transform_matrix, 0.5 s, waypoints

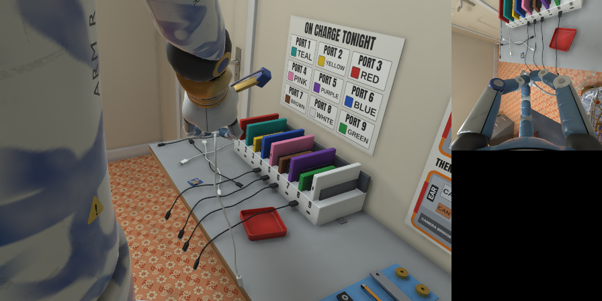R 340 348 1109, 39 59 -71, -38 -60 -71, 6, tips 0 -3 144, 14 6 146, -14 6 146. Base. Camera 90 -160 1367, 42 78 -47, 89 -45 4
matrix: 0.842 -0.377 0.387 0.340 -0.540 -0.600 0.591 0.348 0.009 -0.706 -0.708 1.109; gripper: 0.006; thumb: 0.000 -0.003 0.144; index: 0.014 0.006 0.146; middle: -0.014 0.006 0.146
base: 0.000 0.000 0.000

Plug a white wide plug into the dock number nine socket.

matrix: 0.653 -0.529 0.542 0.360 -0.757 -0.462 0.461 0.361 0.006 -0.712 -0.703 1.036; gripper: 0.000; thumb: 0.000 -0.002 0.144; index: 0.006 0.003 0.142; middle: -0.005 0.004 0.142
